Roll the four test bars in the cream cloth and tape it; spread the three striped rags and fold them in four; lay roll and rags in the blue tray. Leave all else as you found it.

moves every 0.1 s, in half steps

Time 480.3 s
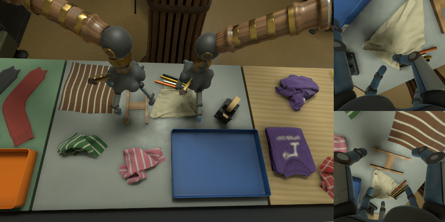C568 R476666335501600500545500589164t500408679i592500679m500592679r407500679e387567384 L542679348501600500401501484032t500526679i646500658m500474679r354500658e620540345

R493498517500528500500e493508512 L495512522499504502500
R493498517499528502500 L499512519500504500500
R495498517499528502500 L499514517500504500500
R496498520502528501500 L498514516500504500500
R497500518502528501500 L498514516500504500500
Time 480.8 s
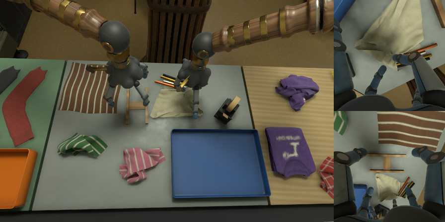C568 R474666340500600500567500574164t500408679i592500679m500592679r407500679e385570389 L540683352500600500401500488032t500526679i646500658m500474679r354500658e618543344

R498500516500530500500 L499514513500504500500
R499498517500532500500 L500514511500504500500
R500498520500532500500 L501514507
R503500519500530500500 L502514505
R503500519500530500500 L502514505
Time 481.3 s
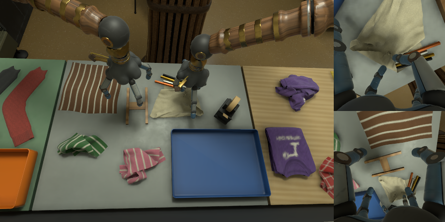C568 R473666344501600499586500551164t500408679i592500679m500592679r407500679e384576394 L540687354501600500400501490032t500526679i646500658m500474679r354500658e617547344

R502500520500532500500 L502516505
R502502520500532500500 L503518503
R505504519500534500500 L501520503
R504504521502534501500 L500520504
R504504521502532501500 L502518505
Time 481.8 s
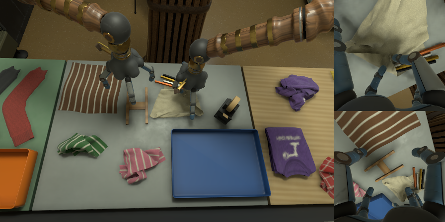C568 R474667349501600500598499521164t500408679i592500679m500592679r407500679e383583400 L540692355501600500400501490032t500526679i646500658m500474679r354500658e616551344

R506504518500530500500 L503516503
R504504517500528500500 L502514501
R503504514500524500500 L501512503e492504499
R504502510499518502500 L501510503e492504499
R505500509499512502500 L501506503
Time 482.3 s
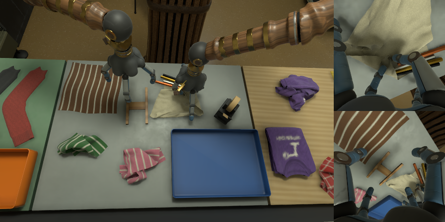C568 R474669352500600499600500498164t500408679i592500679m500592679r407500679e384589405 L540696355501600500400501490032t500526679i646500658m500474679r354500658e615554345

hold
hold
hold
L502500501t500495500m500505500
L503502499
Lt500495500m500505500
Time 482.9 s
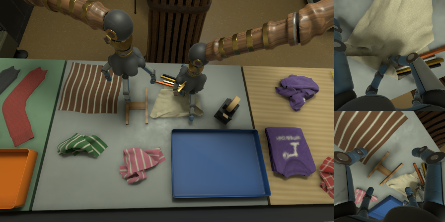C568 R474669352500600499600500497164t500408679i592500679m500592679r407500679e384590405 L540697354501600500400501490024t500521679i646500658m500478679r354500658e614554345

Lt500495500m500505500
Lt500495500m500505500
Lt500495500m500506500
Lt500495500m500506500
Lt500495500m500506500
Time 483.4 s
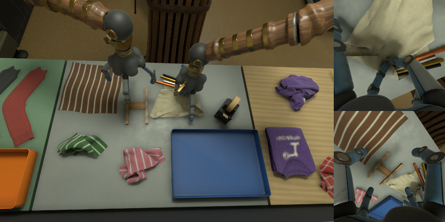C568 R474669352500600499600500497164t500408679i592500679m500592679r407500679e384590405 L540697354501600500400501490009t500514679i646500658m500485680r354500658e614554345

Lt500495500m500506499
Lt500495500m500506499
Lt500495500m500506500
Lt500495500m500506501
Lt500493500m500507501
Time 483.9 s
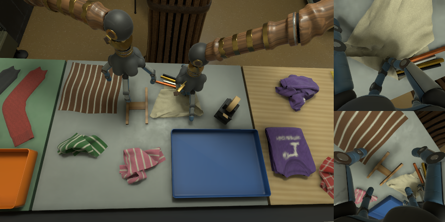C568 R474669352500600499600500497164t500408679i592500679m500592679r407500679e384590405 L540696354501600500400501490000t500510681i646500658m500491681r354500658e614554345

Lt500492499m500508499
Lt500485491i497500503m500520490r502500502
Lt500475483i493500506m500535479r505500505
Lt500469477i493500506m500544470r509500507
Li492500506r508500507
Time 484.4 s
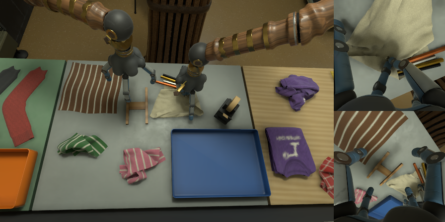C568 R474669352500600499600500497164t500408679i592500679m500592679r407500679e384590405 L540696354501600500400501490000t500511682i640500663m499495681r361500664e615554345

Li492500506r508500506
L505496504t500468479i492500506r508500506
L508490506i492500505r508500505
L512482507i492500505r507500505
L516478509i493500504r506500504
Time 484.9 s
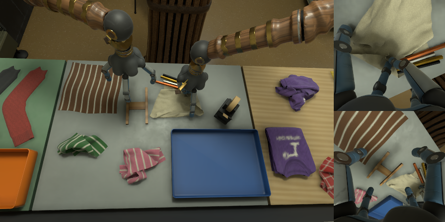C568 R474669352500600499600500497164t500408679i592500679m500592679r407500679e384590405 L542694355500600500400500490000t500511682i627500671m499496681r372500671e616553345

L521474513i492500504
L526472515r500500499
L528476516i494500503r499500499
L527480513i494500503r501500500
L518486510r505500503
